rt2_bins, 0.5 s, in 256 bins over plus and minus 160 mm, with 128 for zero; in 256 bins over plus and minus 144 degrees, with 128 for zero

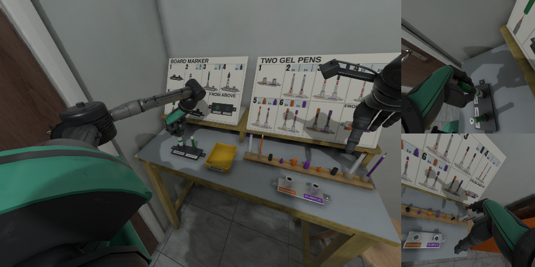R 596 33 227, 0 0 -100, 100 0 0, 96, tips 15 -12 123, 21 106 124, 4 106 125, -13 107 122, -28 104 102. L 421 561 107, 1 0 -100, 64 -77 1, 11, tips 15 -33 124, 25 -60 125, 5 -59 125, -10 -43 56, -22 -42 51. Base. Camera 129 65 492, 52 62 -58, 71 -70 -11

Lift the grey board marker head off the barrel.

0 128 128 128 128 128 128 0 128 128 128 128 128 128 128 128 128 128 128 128 128 128 128 128 128 134 128 128 128 255 128 128 128 128 128 128 128 128 128 128 128 128 128 128 128 128 128 128
